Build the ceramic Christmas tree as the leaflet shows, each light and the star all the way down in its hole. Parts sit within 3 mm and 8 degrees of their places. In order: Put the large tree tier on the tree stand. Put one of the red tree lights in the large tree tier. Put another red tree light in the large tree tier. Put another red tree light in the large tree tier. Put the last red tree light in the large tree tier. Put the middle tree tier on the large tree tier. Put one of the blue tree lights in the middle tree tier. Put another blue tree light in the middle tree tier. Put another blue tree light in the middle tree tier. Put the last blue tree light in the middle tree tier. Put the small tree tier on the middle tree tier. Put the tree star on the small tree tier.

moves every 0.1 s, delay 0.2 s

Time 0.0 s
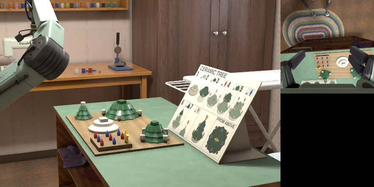C512 R414564620500600500471500596120e437539541

hold
B504503505
B515510516
B528520531
B538527542
B542530546
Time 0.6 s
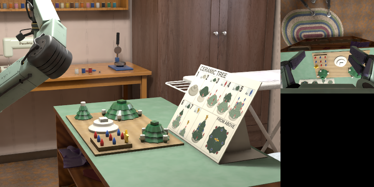C512 R414563626500600500468500595120e439539545

B539528542
B529521532
B516511518
hold
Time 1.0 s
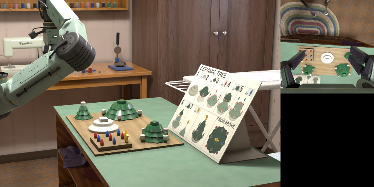C512 R417564656500600500457500590120e450539577

hold
hold
hold
hold
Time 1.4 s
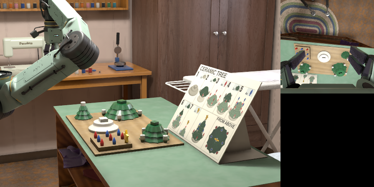C512 R416563659500600500455500589120e453539586

hold
R500499500
R500493500e500493500
R500485500e500485500
R500479500e500479500
R500479500e500479500
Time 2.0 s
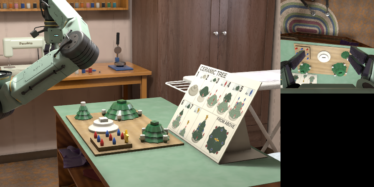C512 R416562659500600500455500589120e452538585

R500484500e500482500
R500491500
R500498500
hold
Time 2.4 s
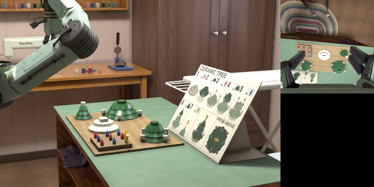C512 R416554659500600500455500589120e452530585

hold
hold
R503502504500502500460
R508505508500505500460
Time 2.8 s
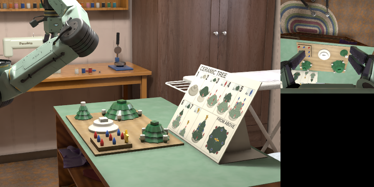C512 R416554659500600500455500589120e452529585

R516511516500510500460
R522516522500514500460
R526520527500516500460
R528523529501518499460
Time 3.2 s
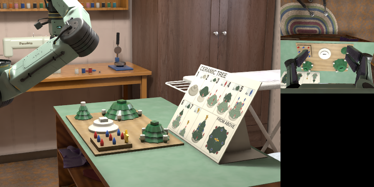C512 R421557664500600500464500593102e453529586

R528523529501518499500e510512518
R529523530501519500500e511515521
R530524531501519500500e508511521
R530524531501519499500
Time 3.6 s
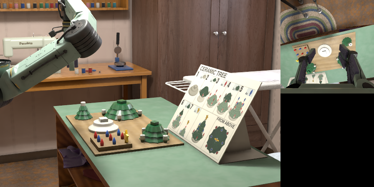C512 R432566676500600499489501599066e454531592

R529523530501518499500
R529522530501518499500
R530522531501519499500
R530521531501519500500
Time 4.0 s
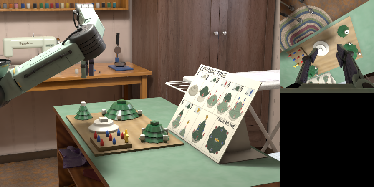C512 R444576689500600499516501599058e457535601

R530521532501519500500
R530520531501519499500
R530520532501519499500
R531518532501518499500
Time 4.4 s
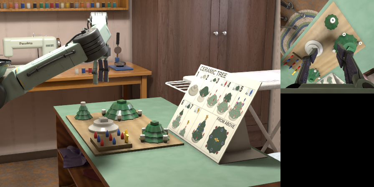C512 R456585702499600499542501591058e457538612

R530516531500517499500
R529514529500517499500
R524510526501515499500
R520507521501512499500
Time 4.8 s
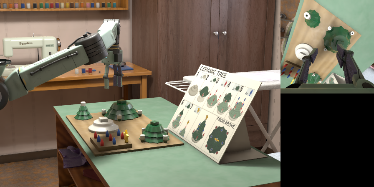C512 R468592715500600499563501577058e456543626

R514503515501508499500
R509501509501505499500
R504500504
hold
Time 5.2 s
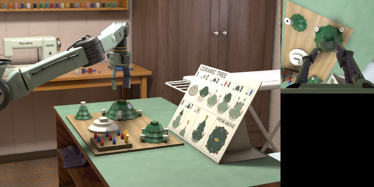C512 R476594724500600500575500566058e453547638

R500500501500500500500
hold
hold
R500507500500500500488
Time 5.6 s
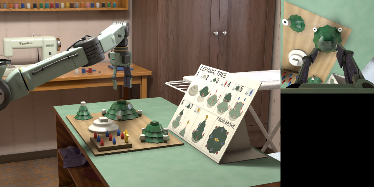C512 R476594724500600500575500566058e452547638

R500514500
R501525500
R501531501
R500530501
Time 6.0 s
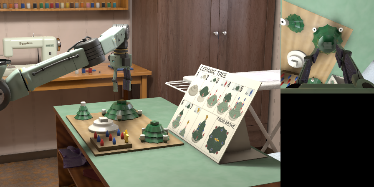C512 R476598724500600500575500566048e453548638

R500523501
R500515500
R500510499
R500505499
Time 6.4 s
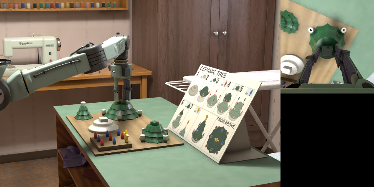C512 R476609725500600500575500566046e455553637

R500501500
hold
R500500500500500500460
R500500500500500500460
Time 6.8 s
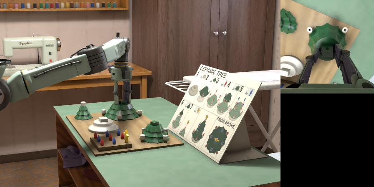C512 R476611724500600500575500566046e456554636

R500500500500500500460
R499500500500500500460
R500500500500500500466
hold
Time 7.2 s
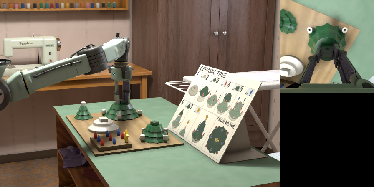C512 R476611724500600500575500566032e456554637

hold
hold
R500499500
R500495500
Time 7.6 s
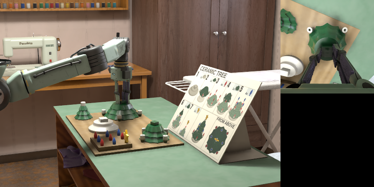C512 R476611724500600500575500566031e456554637

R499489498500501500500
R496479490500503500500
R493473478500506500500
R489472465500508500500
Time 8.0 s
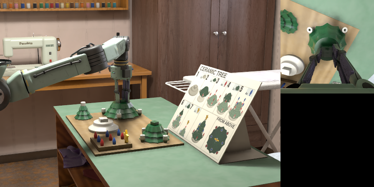C512 R476609724500600500576500565031e456553636

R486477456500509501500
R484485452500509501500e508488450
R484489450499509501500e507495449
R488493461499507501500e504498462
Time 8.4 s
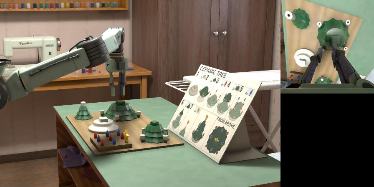C512 R471598709501600501583499556024e458545622

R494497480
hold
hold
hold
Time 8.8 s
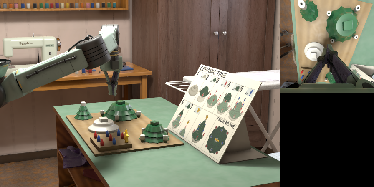C512 R467596696501600501587499549000e460543606

R501500505500499500540
R503501511500498500540
R507506522500496500540
R511511531500494500540
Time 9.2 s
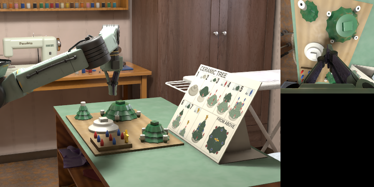C512 R468596697500600500586500550000e460544607

R512514537500493500540
R511514538500493500500
R510511533501494499500
R508508527501495499500
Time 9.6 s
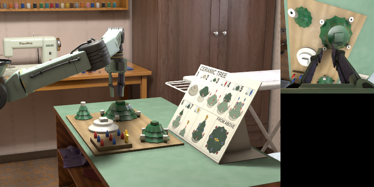C512 R472600710499600499582501557032e460548620

R506504518
R504501511500498499500
R502500505
hold
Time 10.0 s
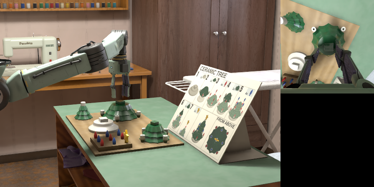C512 R474603720500600500578500562050e457551632

R500500500501500500500
hold
R500501500500500500496
R500506500
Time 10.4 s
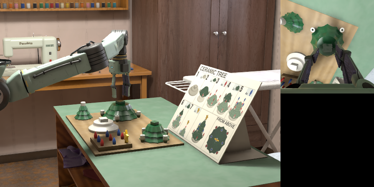C512 R475603721500600500578500563050e456552633

R501511500
R501515500
R500516501
R500513500
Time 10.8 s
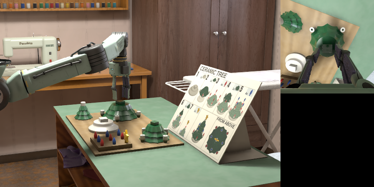C512 R475606721500600500578500563046e457553633

R500509500
hold
hold
R500500500501500500460
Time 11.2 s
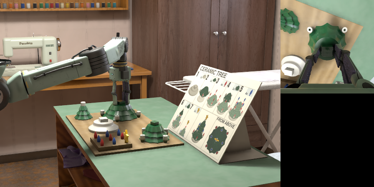C512 R475611721500600500578500563046e458555633

R500500500501500500460
R500500500500500500460
R500500500500500500461
hold
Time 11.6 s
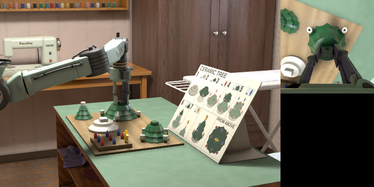C512 R475611721500600501578499563035e458555632

hold
hold
R500500500
R500499500
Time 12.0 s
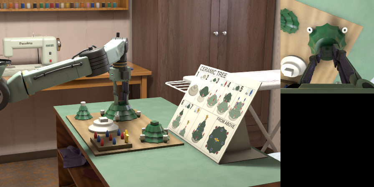C512 R475611721500600500578500563032e458555632

R500495500
R500489498500501500500
R497478492500503500500
R495471484500505500500
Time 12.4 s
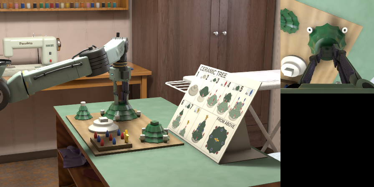C512 R475610721500600500578500563031e458555632

R491471471500506500500
R487476460500508501500
R485482454500508501500
R485487452499508501500
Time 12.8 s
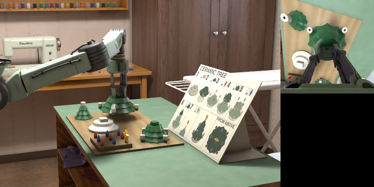C512 R472600712501600501582499557031e459549625

R484492451499508500500
R484496452499508501500
R485498455499508501500e498498456
R487500460499507501500e501510461
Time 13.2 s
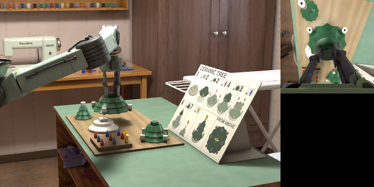C512 R466596692501600501589499546031e461543605

R490501468500505501500e501512469
R492501475500504501500
R494501483
R497500490499501500500
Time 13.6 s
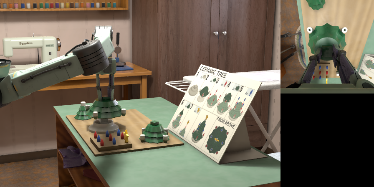C512 R462596677500600501592500538031e461545588

R499500496
R499499499500501500500
R499499500
hold
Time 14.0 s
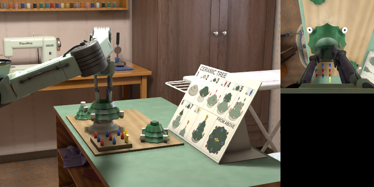C512 R461597673500600500593500536031e460545583

hold
R500502500
R500506499
R500509499
R500509500
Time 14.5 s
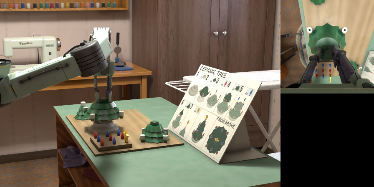C512 R461597673500600500593500536031e460546583

R500508500
R500506500
R500503500
hold
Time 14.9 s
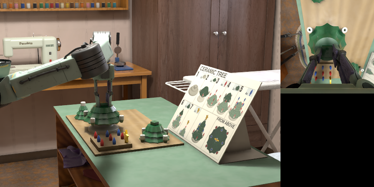C512 R461601673500600500593500536031e461547583

hold
R500501500500499500510
hold
hold
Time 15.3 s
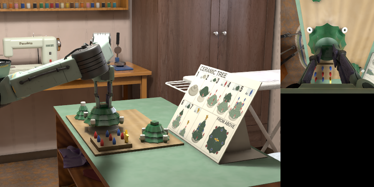C512 R461602673500600500593500536031e461548582

hold
R499497500
R499492500
R501486498500500500486
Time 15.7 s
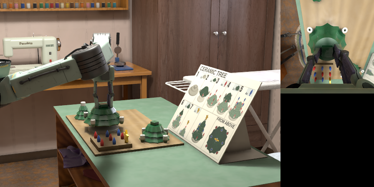C512 R461602673500600500593500537042e461548583

R503482494500499500500
R508485485500498500500
R513495474500497500500
R518508463500496500500
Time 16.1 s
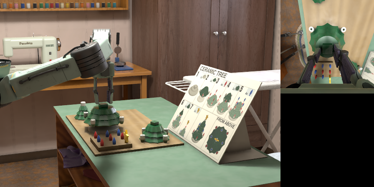C512 R461597672500600500593500537037e460546582

R521517457500495500500
R522521456499495500500
R522523455499495500500
R521523457499495500500
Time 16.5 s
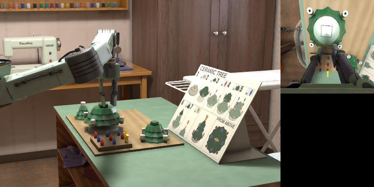C512 R468599658500600501591499542028e457550569

R519521460500496500500
R516517467500496500500
R514513473499497500500
R510509480499498500500
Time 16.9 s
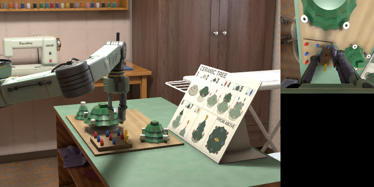C512 R477608640500600501587500549028e453557554

R507505487
R504502492500499500500
hold
hold
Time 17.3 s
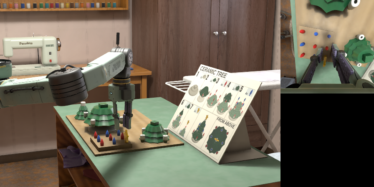C512 R482613631500600500586500552028e449561548

hold
R499506500500500500496
R498513500
R499518500
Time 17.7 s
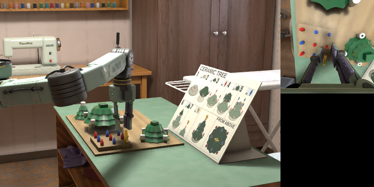C512 R483613631500600500585500552028e449561547

R500518500
R500515500
R500510500
hold
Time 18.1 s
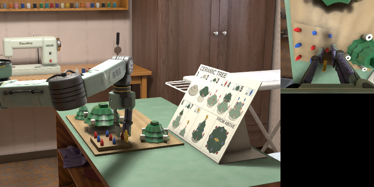C512 R482620630500600500585500552024e449564547

R500501500
R500500500500500500476
hold
hold
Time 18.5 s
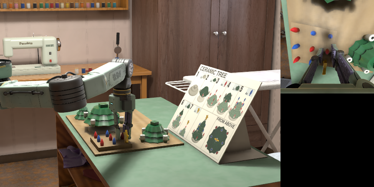C512 R482622630500600500585500552023e449565546

hold
hold
hold
hold
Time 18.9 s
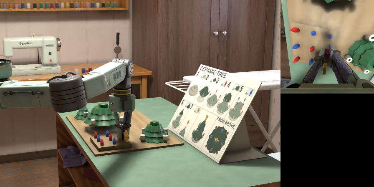C512 R482622631500600500585500552010e449565546

hold
R500499500
R500494500
R500488500
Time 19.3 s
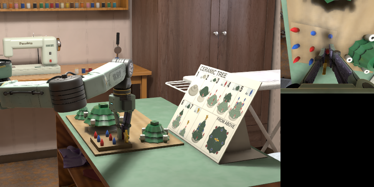C512 R482622631500600500585500552010e449565546

R500482500
R500478501
R499475506500502500500
R497474514500505500500
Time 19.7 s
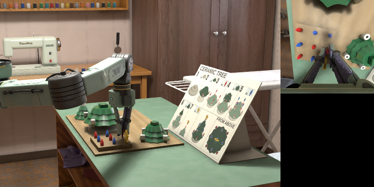C512 R482616631500600500585500552010e449563547

R494473528500507500500
R492473540499509500500
R491474548499510500500
R490477552500510500500
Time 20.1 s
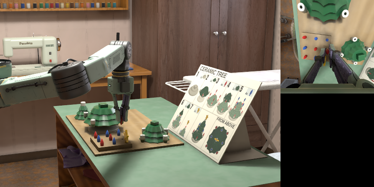C512 R480605638500600500589500545010e451557552

R490483552501510500500
R490487552501510500500
R489491555501510500500
R490497555501510499500
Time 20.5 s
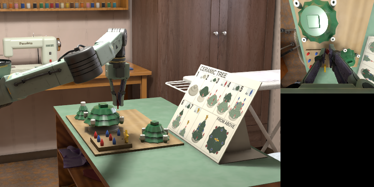C512 R476596660499600500595501532010e457548570

R491504551500509499500
R491511545501508500500
R493515535501507500500
R496516525501506499500
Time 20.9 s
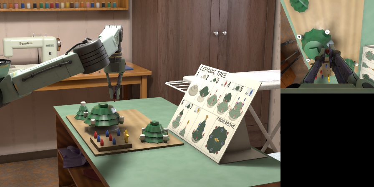C512 R471596682500600499598500518010e461545591

R498513516501504499500
R498510508500502500500
R499505503
hold
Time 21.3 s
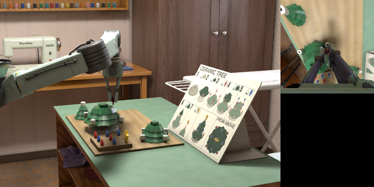C512 R469602691500600500599500511010e462546601

hold
hold
R500504500
R500508500
R500511500
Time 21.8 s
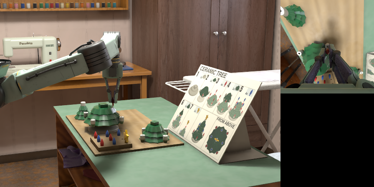C512 R469603692500600500599500511010e462547602

R500511500
R500510500
R500509500
R500508500
